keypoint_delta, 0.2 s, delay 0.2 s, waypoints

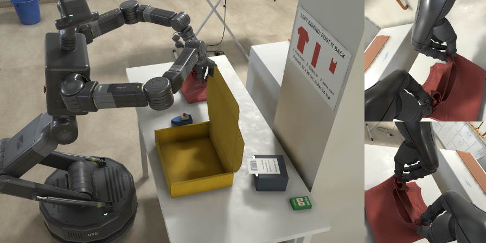R 95 1067 1512, -7 99 -7, 65 10 76, 1, tips 15 36 125, 22 51 126, 4 53 126, -13 47 122, -28 49 109. L 66 1068 1625, -10 99 4, -93 -11 34, 0, tips 12 -36 125, 20 -49 125, 4 -51 126, -13 -47 122, -28 -48 109. Base. Camera 1187, 0 66 75, 100 0 0

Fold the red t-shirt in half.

R533530509503500502497499495t502525491i498488495m500495497r500500500l500500500 L531529508504501501504501501t506475491i500512495m500506497r500500500l500500500 B500500500
